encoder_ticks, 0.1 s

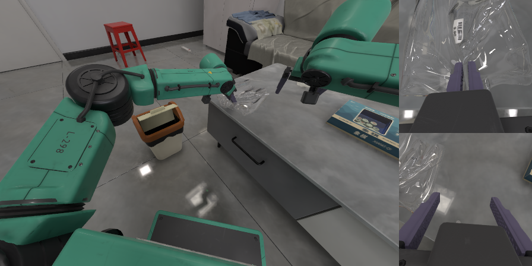R joints 140 47 -123 113 87 -77 80, 552 -218 587, 55 -20 -81, -34 -94 0, 80. L joints 107 13 -111 71 100 -43 17, 653 -47 469, 46 -41 -79, -67 -74 0, 8. Torso joints 194. Camera 129 13 824, 65 12 -75, 17 -98 0
3644,2586,651,3334,3034,1171,2962,80,3263,2193,789,2861,3187,1561,2245,8,194

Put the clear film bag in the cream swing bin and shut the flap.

3644,2586,651,3335,3034,1171,2962,80,3277,2192,813,2846,3204,1525,2230,5,194
